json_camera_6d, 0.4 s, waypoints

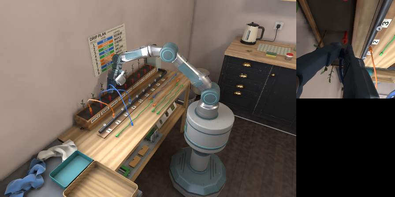R -284 -56 1468, -29 92 27, 69 40 -60, 12. Base. Camera 1001, -1 -80 -60
{"arm": {"position": [-0.284, -0.056, 1.468], "rotation": [0.660, -0.007, 0.751, 0.692, 0.396, -0.604], "gripper": 0.012}, "base": [0.000, 0.000, 0.000]}

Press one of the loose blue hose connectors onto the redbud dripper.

{"arm": {"position": [-0.283, -0.045, 1.473], "rotation": [0.662, -0.006, 0.750, 0.691, 0.393, -0.607], "gripper": 0.000}, "base": [0.000, 0.000, 0.000]}
